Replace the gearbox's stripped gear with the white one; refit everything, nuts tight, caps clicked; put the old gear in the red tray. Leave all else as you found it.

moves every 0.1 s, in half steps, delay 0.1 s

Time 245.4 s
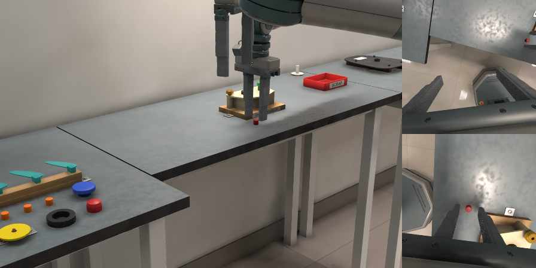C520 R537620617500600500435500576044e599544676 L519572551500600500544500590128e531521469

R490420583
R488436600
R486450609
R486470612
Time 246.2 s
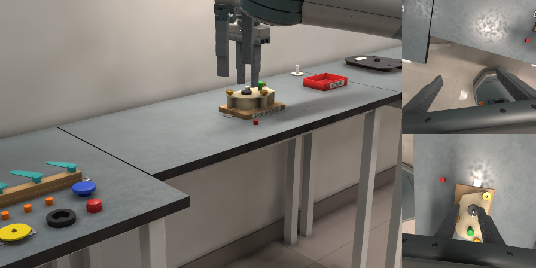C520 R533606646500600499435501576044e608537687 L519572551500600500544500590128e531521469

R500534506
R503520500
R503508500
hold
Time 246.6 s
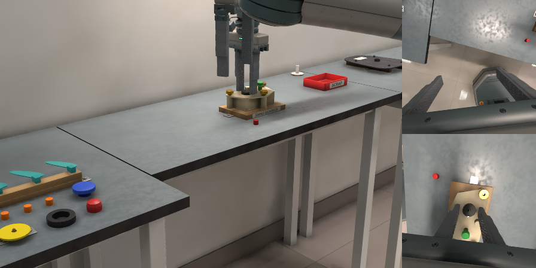C520 R533611647500600500435500576044e608539687 L519572551500600500544500590128e531521469

hold
R503498500500500500460
R503498500500500500460
R503498500500500500468
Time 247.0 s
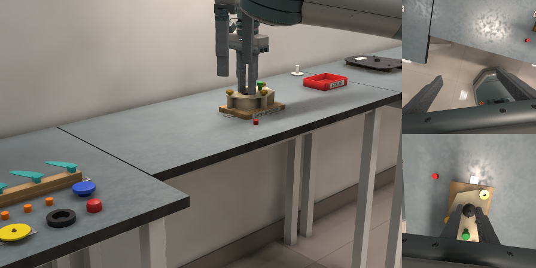C520 R533611647500600500435500576031e608539687 L519572551500600500544500590128e531521469

hold
R503496500
R503488500
R503476500
R503460500
R499452504
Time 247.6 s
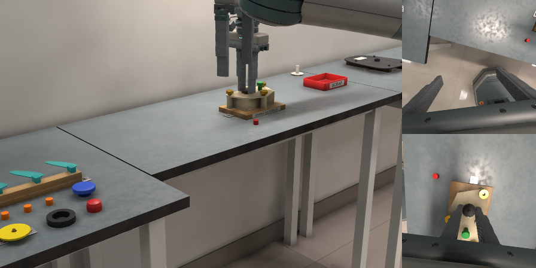C520 R533608647500600500435500576031e608538687 L519572551500600500544500590128e531521469

R479460524
R456476549
R437506570
R428536578
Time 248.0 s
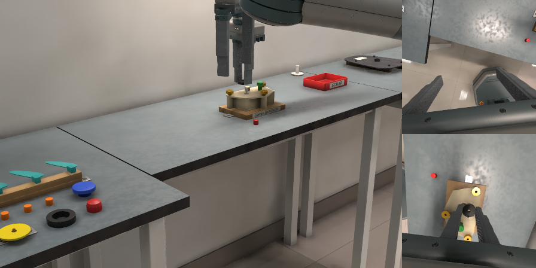C520 R527604653501600499435501576031e606536685 L519572551500600500544500590128e531521469

R432566576
R442584568
R459592552
R473590532
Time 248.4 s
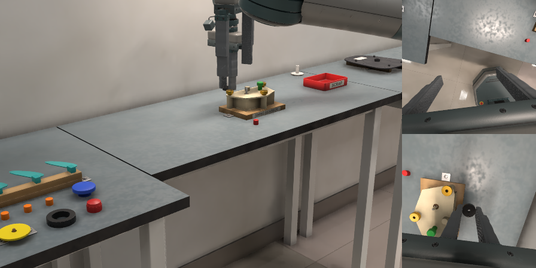C520 R517615663501600499435501576031e601543679 L519572551500600500544500590128e531521469

R487572518
R496548507
R500524503
hold
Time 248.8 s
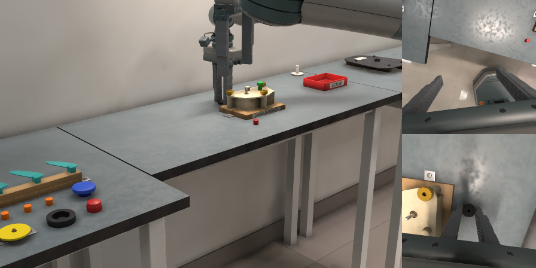C520 R515625666500600500435500576031e600548677 L519572551500600500544500590128e531521469

hold
hold
hold
R503498500500500500510
hold
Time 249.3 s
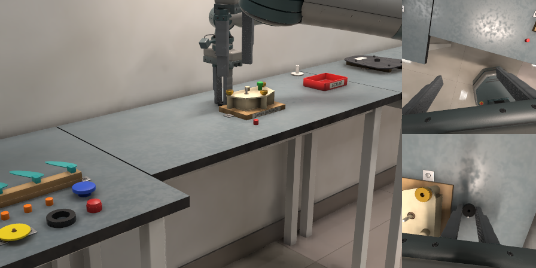C520 R515625666500600500435500576034e600548677 L519572551500600500544500590128e531521469

hold
hold
R502486501
R502466501
R510438498
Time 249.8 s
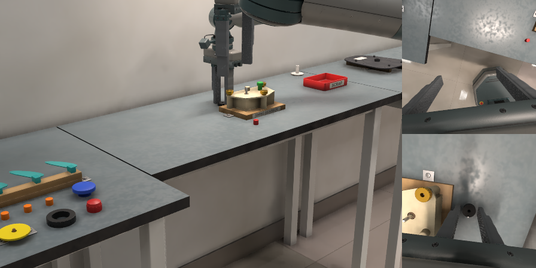C520 R515625666500600500435500576041e600548677 L519572551500600500544500590128e531521469

R522412493
R544400485
R568402479e547440550
R591418473e559448561
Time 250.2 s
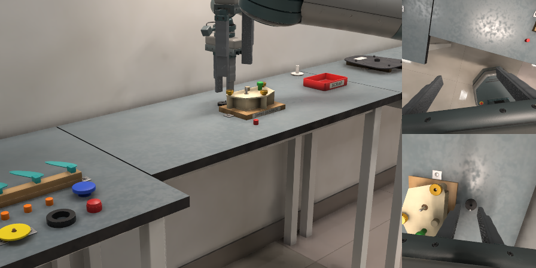C520 R519612664500600500435500576041e604540683 L519572551500600500544500590128e531521469

R607436467500500500500
R612458464
R611480466
R593506471
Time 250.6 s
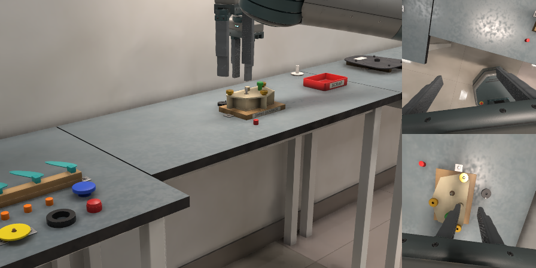C520 R534602659499600501435499576041e615534693 L519572551500600500544500590128e531521469

R561526481
R530536489
R511534496
R504524498
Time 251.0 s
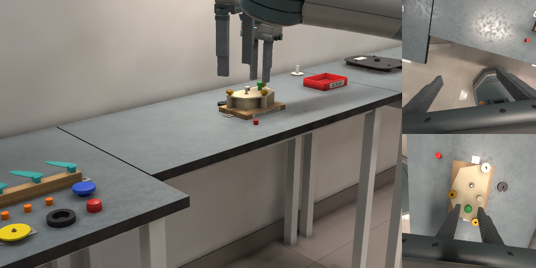C520 R544606656499600501435499576041e619536696 L519572551500600500544500590128e531521469

hold
hold
hold
hold
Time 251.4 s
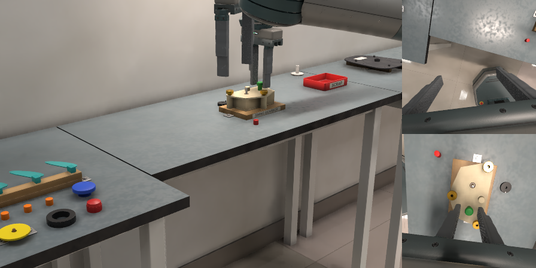C520 R544608656500600500435500576041e619537696 L519572551500600500544500590128e531521469

R503498500500500500460
hold
R503498500
hold
R503494500
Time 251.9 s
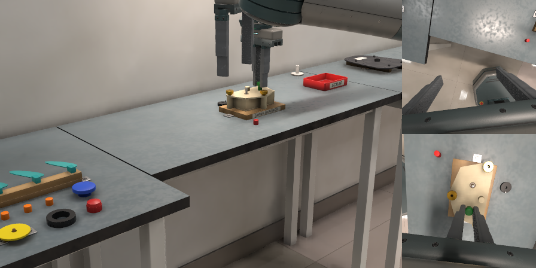C520 R544608656500600500435500576018e619537696 L519572551500600500544500590128e531521469

R503486500
R503476500
R503468500
R513456488
R529456467
R549478442
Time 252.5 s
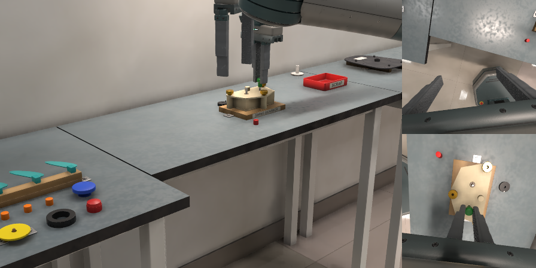C520 R545604656500600500435500576018e620534696 L519571551500600500544500590128e531521469

R566500422
R574534413
R571568416
R557592433
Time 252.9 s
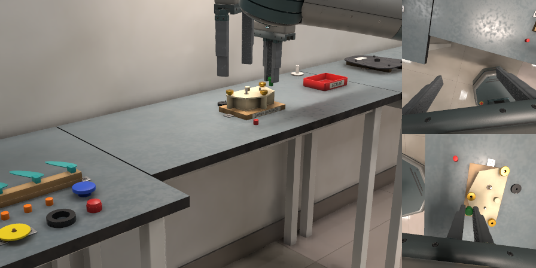C520 R554605644499600501435499576018e621536697 L519572551500600500544500590128e531521469

R538600456e494554498
R522586477 Le500496500
R512562489
R507536495
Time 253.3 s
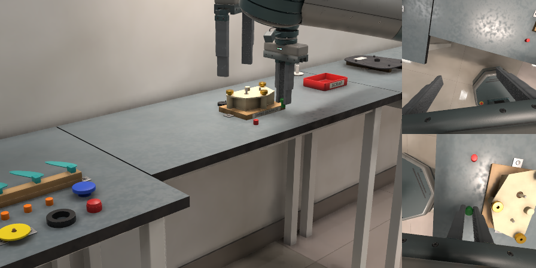C520 R560619637500600500435500576018e620543697 L519572551500600500544500590128e531520469

hold
hold
hold
hold
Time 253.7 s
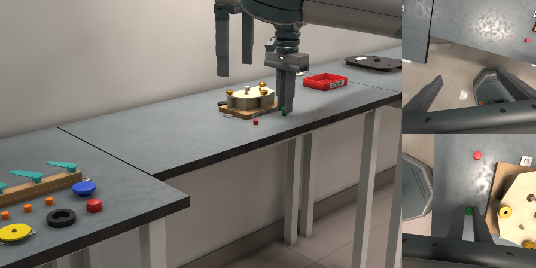C520 R560623637500600500435500576018e620544697 L519572551500600500544500590128e531520469

hold
R500500500500500500516
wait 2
R503498500
R503494500
